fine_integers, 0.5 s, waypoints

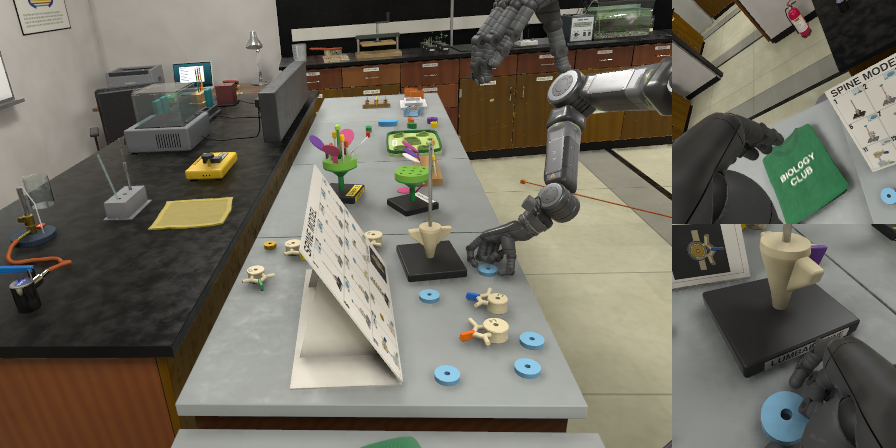R 358 -368 2, 41 29 -87, 57 -82 0, 33, tips 16 14 110, 16 80 110, 6 44 74, -10 40 66, -22 39 60. L 500 -5 522, 0 0 -100, -100 0 0, 96, tips 15 12 123, 21 -106 124, 4 -106 125, -13 -107 122, -28 -104 102. Base. Camera 857 669 638, -13 -90 -40, -98 18 -7
35833,-36842,227,-27549,-8698,-7391,3297,1559,1377,10952,1559,7976,11001,641,4372,7423,-965,3977,6648,-2163,3945,5988,49988,-481,52160,22211,-22185,34,9600,1506,1198,12309,2108,-10566,12424,399,-10620,12530,-1253,-10689,12155,-2814,-10438,10222,0,0,0

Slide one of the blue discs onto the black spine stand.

35799,-36833,-244,-27552,-8694,-7389,3366,1518,1352,10945,1556,7979,10996,642,4364,7490,-966,3980,6642,-2149,3947,5976,49992,-476,52157,22212,-22184,31,9600,1506,1199,12309,2108,-10566,12424,399,-10620,12530,-1253,-10689,12155,-2814,-10438,10222,0,0,0
